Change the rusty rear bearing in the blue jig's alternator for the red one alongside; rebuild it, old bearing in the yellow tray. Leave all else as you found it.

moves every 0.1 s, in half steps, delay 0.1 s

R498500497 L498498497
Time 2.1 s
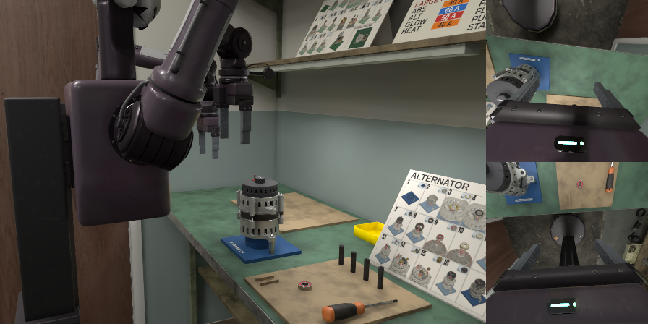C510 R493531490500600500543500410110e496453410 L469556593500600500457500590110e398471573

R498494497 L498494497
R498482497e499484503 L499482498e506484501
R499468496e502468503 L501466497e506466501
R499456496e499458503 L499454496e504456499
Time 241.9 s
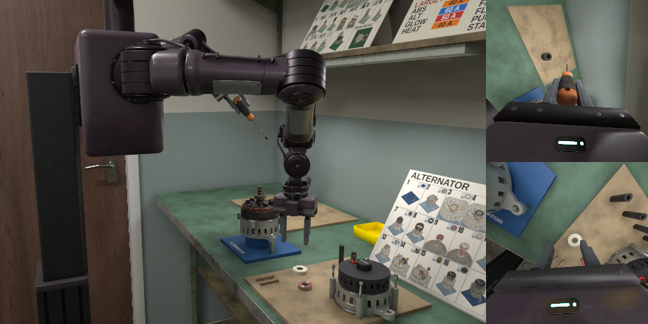C510 R533602518500600500593500464050e526496453 L499519624559577526580440498032e390477630

R469428560
R467430564
R465432565e493470556
R465432565e488452560
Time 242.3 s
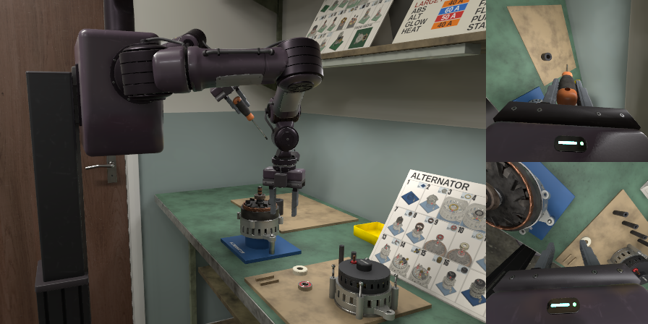C510 R526587532500600500593500464050e525489462 L499519625559577526580440498032e390477631

R465434565e483454563
R465442568e476456568
R463456569e471462571
R465470565e472480568
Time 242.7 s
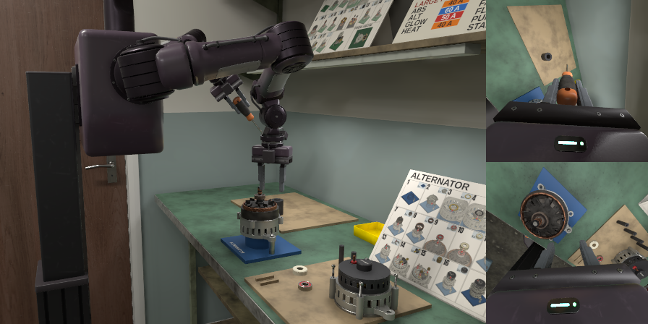C510 R520575546500600500593500464050e521479476 L499519624559577526580440498032e390477630

R469482558e475494559
R475492544e478504549
R481500532e481506540
R488504518
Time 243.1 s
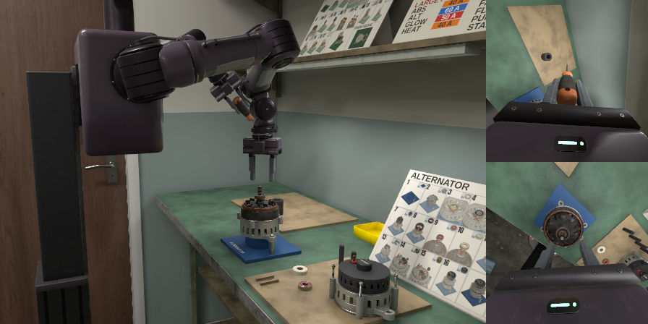C510 R513570560500600500593500464050e516476489 L499519625559577526580440498032e390476630

R495502506
hold
hold
hold
hold
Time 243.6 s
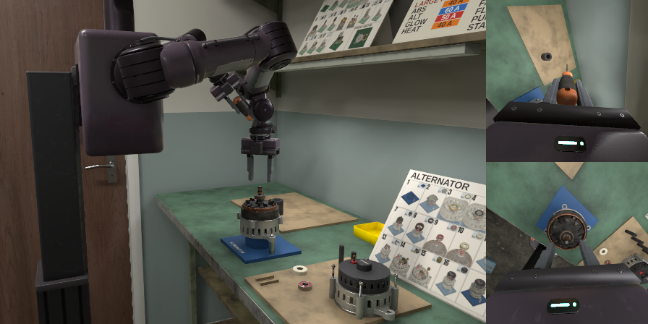C510 R512571562500600500593500464050e515477492 L499519624559577526580440498032e390476630

hold
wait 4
R498498494
hold
hold
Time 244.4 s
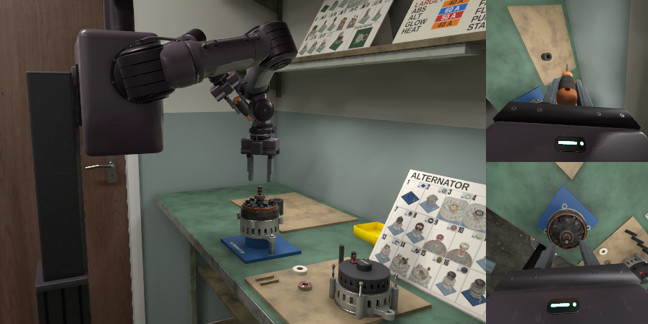C510 R512571562500600500593500464050e515477491 L499519625559577526580440498032e390476630

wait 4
R499510496
R499524496
R498534497
R498538497
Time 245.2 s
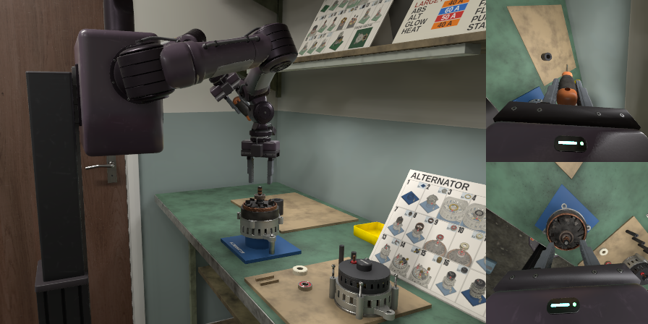C510 R512573561500600500593500464050e515478492 L499519624559577526580440498032e390476630

R498540497
R498538497
R499528498
R499518496
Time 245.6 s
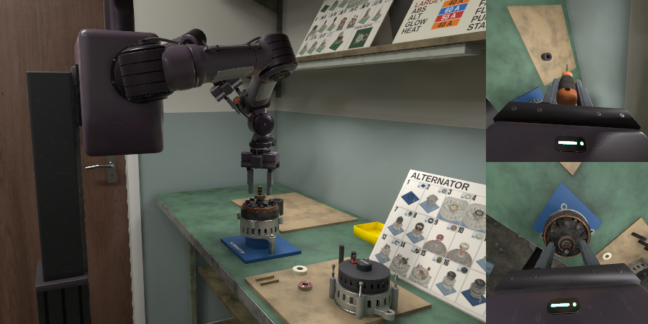C510 R512581562500600500593500464050e515484493 L499519625559577526580440498032e390476630

R499508496
hold
hold
R498498497500502500460
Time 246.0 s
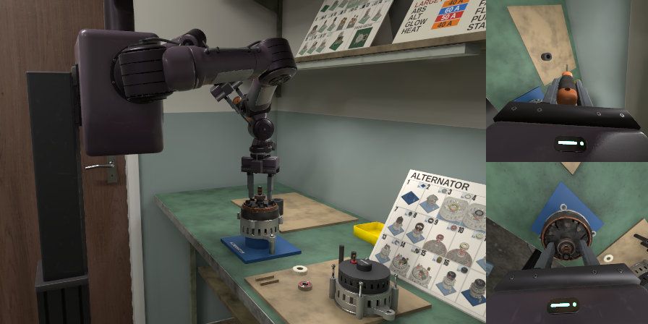C510 R512585562500600500593500464050e515485493 L499519624559577526580440498032e390476630

R498498497500502500460
R498498497500500500460
hold
hold
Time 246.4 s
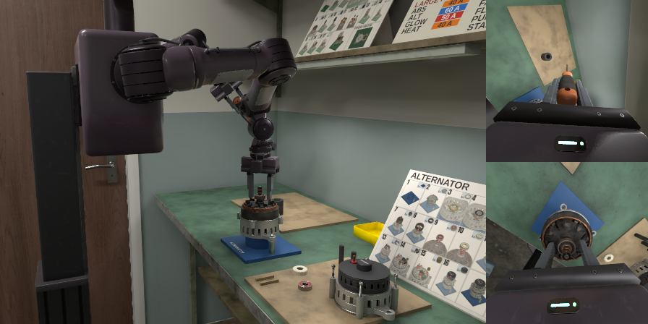C510 R512585562500600500593500463041e515485493 L499519625559577526580440498032e390476630

R501498497502500499466
hold
hold
hold
hold
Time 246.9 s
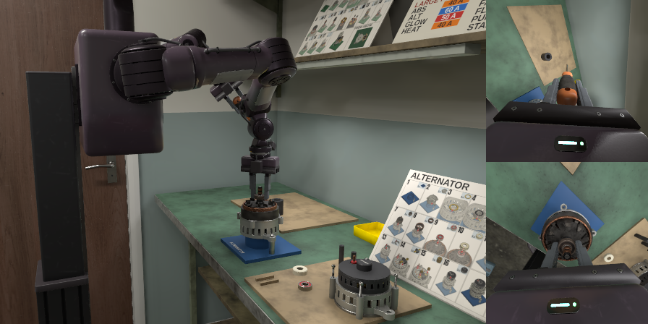C510 R512585562500600500593500463033e515485493 L499519624559577526580440498032e390476630

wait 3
R501496497
R501494497
R501490497
R499486498
R498482497
R498476497
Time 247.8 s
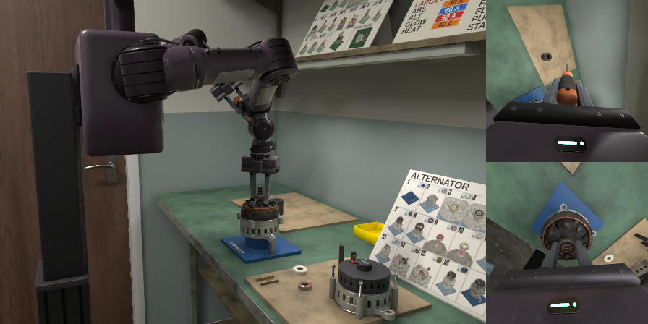C510 R512585562500600500593500463033e515485493 L500519625559577526580440498032e390476630

R498482494
R498480497
R499474498e495482503
R499464498
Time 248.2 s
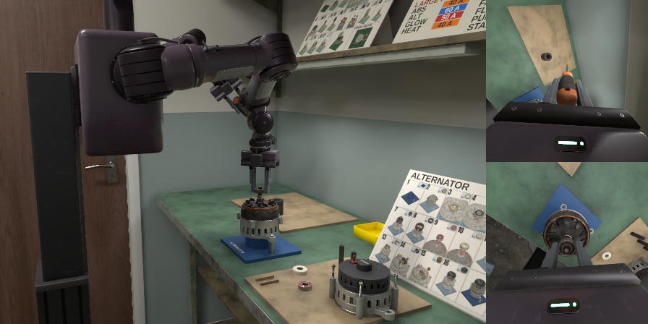C510 R512580562501600500593500463033e515483492 L499518624559577526580440498032e390476630

R498458497
R497460495
R498464494
R499470496e494480502
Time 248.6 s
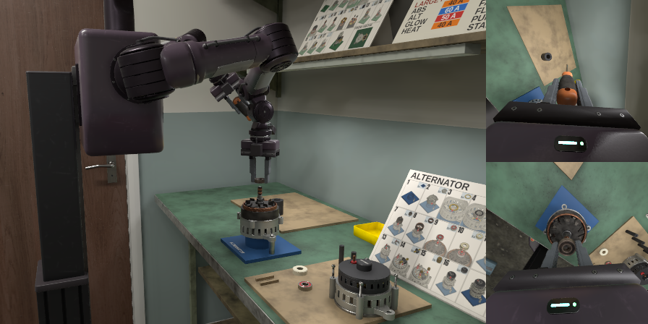C510 R512572562501600500593500463033e515478491 L499519625559577526580440498032e390476630

R499476496e491476504
R498488497
hold
hold
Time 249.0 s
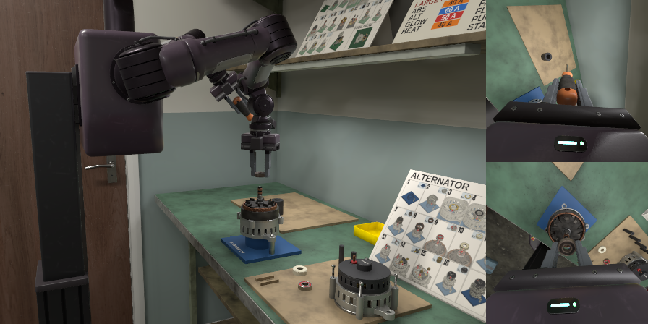C510 R512567562500600500593500463033e514473491 L499519625559577526580440498032e390476630

hold
B503502504
B510509516
B520518532
R500500507498500501500 L499504510499502498500 B529527547
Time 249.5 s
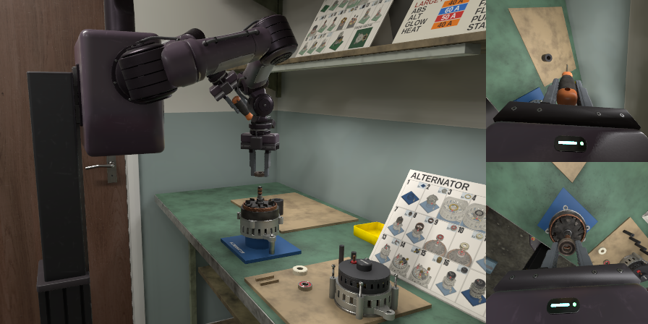C510 R511567564500600501594500465033e515473495 L498518627558576528580440499032e389476632

L500506514 B535533558
B538536563
B538536562
B534533556
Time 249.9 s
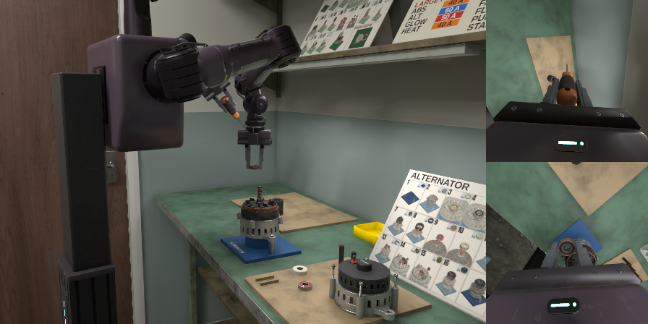C510 R507568600500600500598500481033e522474531 L483519660553577536579439512032e374477645

B527526546
R499494484 B518517531
B508508515
hold
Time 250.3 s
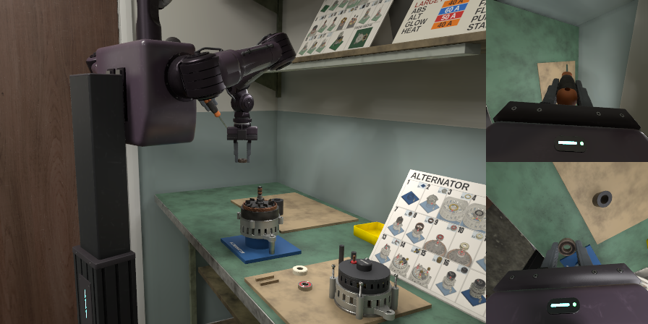C510 R498568627500600499600500494033e523473561 L466519683549576542576439523032e360477654

hold
hold
hold
hold
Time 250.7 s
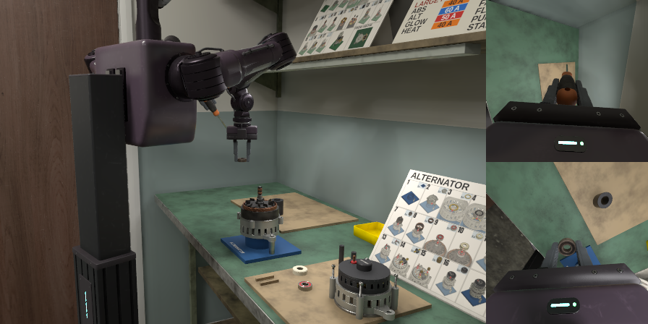C510 R497567627500600501600500495033e523473562 L465518683548576544576439523032e359477654

hold
hold
hold
hold
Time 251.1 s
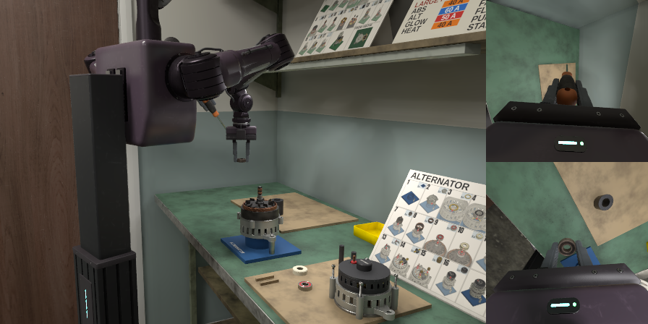C510 R497568629500600500600500496033e522473563 L464519685548576543576439524032e359477654

R513500488500494500500
R529504484501486498500
R545508477501480496500 L498500501
R560510471500472494500
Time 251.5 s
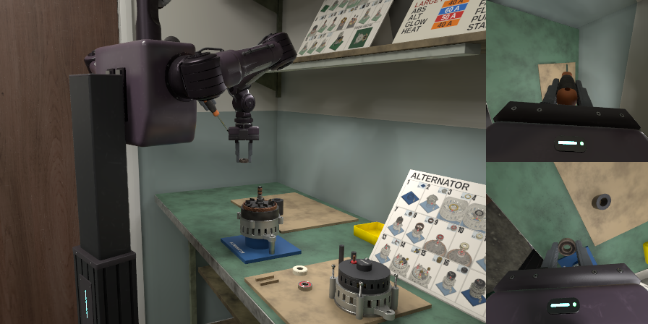C510 R500568627501600500600499501033e524473561 L465518684548576544576439523032e359477654

R578510460500464494500
R591512454500460494500e531486456
R596516450502458493500e529486455
R597516452502456491500e527488455
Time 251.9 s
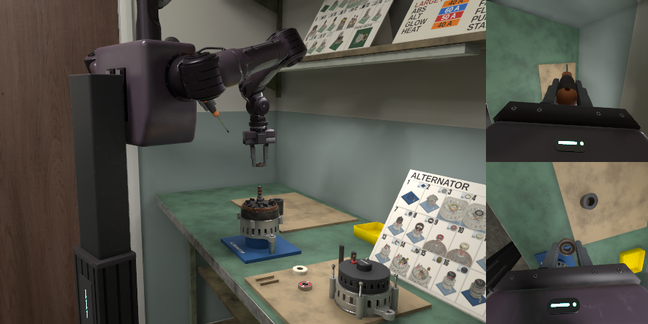C510 R517571620505600501596495526033e531471552 L465519684548576543576439523032e359477654

R595514453500456492500e524492458
R595514453500456492500e527504455
R593516453500456492500e532516450
R595516453499456490500e532526450
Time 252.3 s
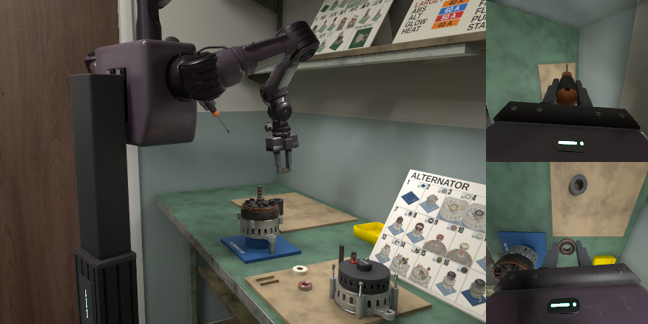C510 R535574611509600504584490553033e537469541 L465519684548576544576439523032e359477654

R597514452497456490500e528528451
R597514452497456490500e527536449
R595516453497456488500e524538452
R595516453497458488500e517530458
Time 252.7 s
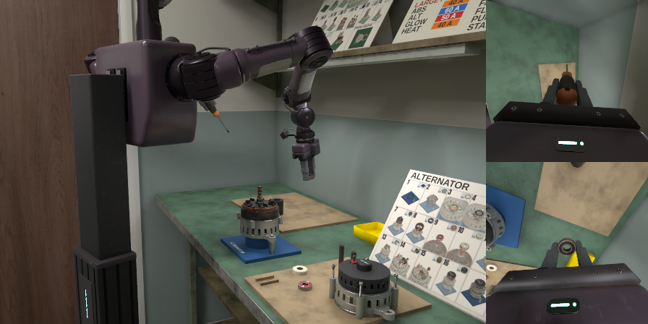C510 R559578600514599507558486580033e544475529 L465519684548576543576439523032e359477654

R595514453495458489500e514532461 L499498496
R593514453495456489500e510526470
R595516453495456489500e508522475
R595516453494456487500e507526479
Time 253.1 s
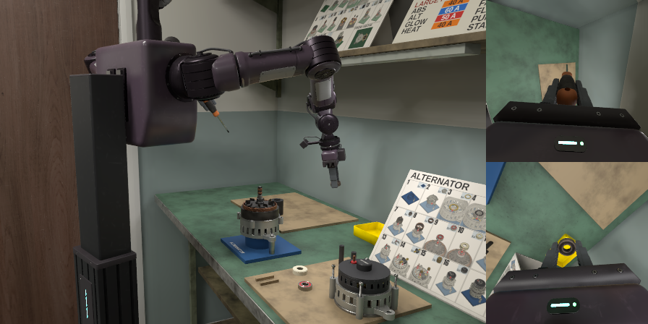C510 R580582590520598509528486595033e547481520 L465519684548576543576439523032e359477654

R591522456494456487500e505532482
R586528457494454487500e505534495
R575542463492454486500e503540497
R560554471492454486500e503544510
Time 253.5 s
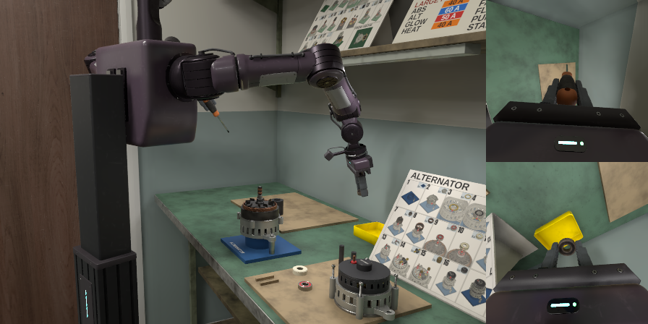C510 R601587581525596512493489599033e548487515 L465519684548576544576439523032e359477654

R542556480492458488500e500542516
R528550488495466489500e497540513
R512544492495474491500e497536513
R503534497496482495500
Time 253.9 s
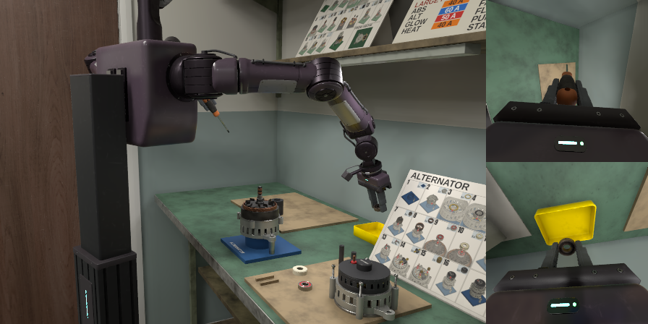C510 R612600576529595515463497593033e549496516 L465519684548576544576439523032e359477654

R499518498499492496500
hold
R498498499500500500500
R498496499
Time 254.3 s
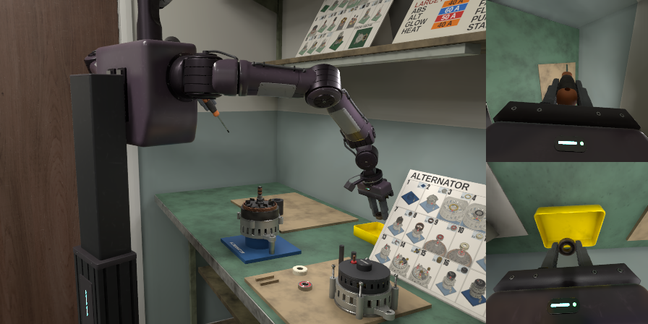C510 R612605576531594516456500590033e548499517 L465519684548576544576439523032e359477654

hold
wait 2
R496498499
hold
R496496499
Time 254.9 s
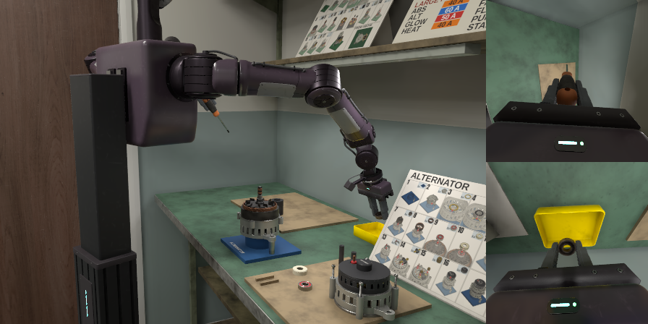C510 R612604576530594515455500590033e548499517 L465519684548576544576439523032e359477654

hold
R498498499
hold
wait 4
R498508499
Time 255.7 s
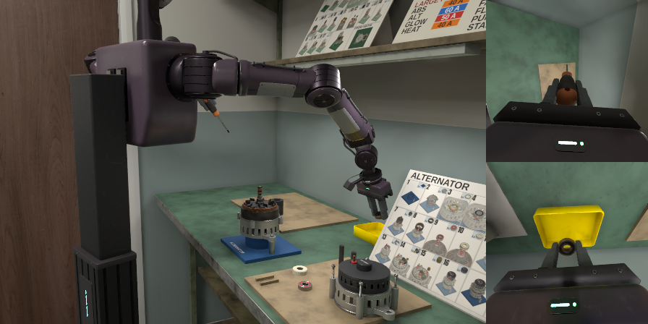C510 R612604576530594515455500590033e548499517 L465519684548576544576439523032e359477654

R498522501
R497536503
R497544503500498500500
R497548503
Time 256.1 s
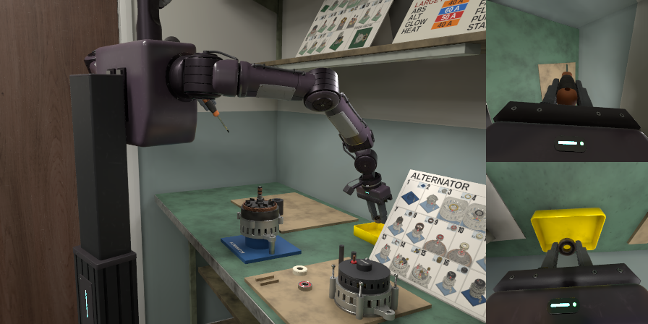C510 R612609577530594515455500590033e548502519 L465519684548576544576439523032e359477654

R496550501
R494542502
R496530499
R498516499
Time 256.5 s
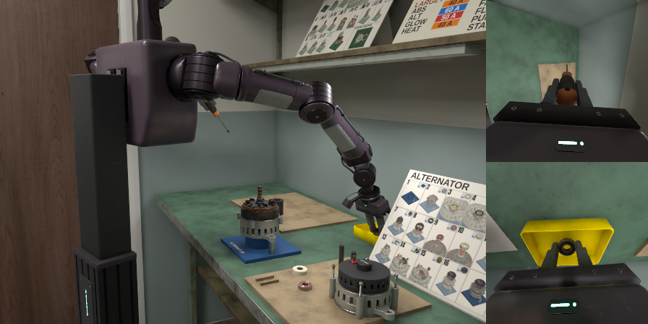C510 R611620578530594515455500589033e545510524 L465519684548576544576439523032e359477654

R498508499
hold
hold
hold
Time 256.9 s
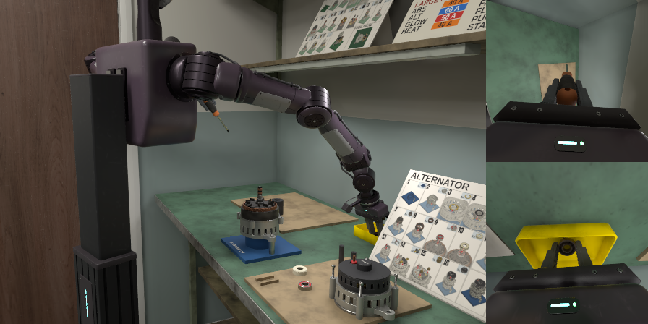C510 R611623578530594516455500589033e544513526 L465519684548576544576439523032e359477654

R499498496500500500512
hold
hold
hold
hold
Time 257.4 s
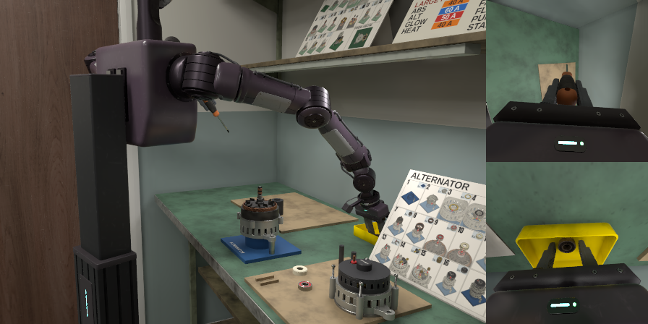C510 R612623578530594515455500589045e544513526 L465519684548576544576439523032e359477654

hold
R497486497
R497466497
R497450497
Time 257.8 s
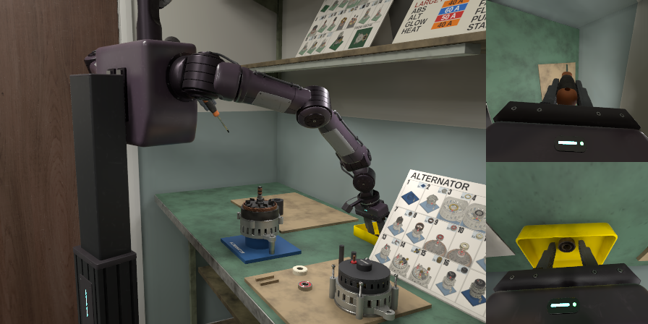C510 R611622578530594515455500589045e545512525 L465519684548576543576439523032e359477654

R497446497
R493454496500500500505
R483468492499500502500
R471472485498500507500
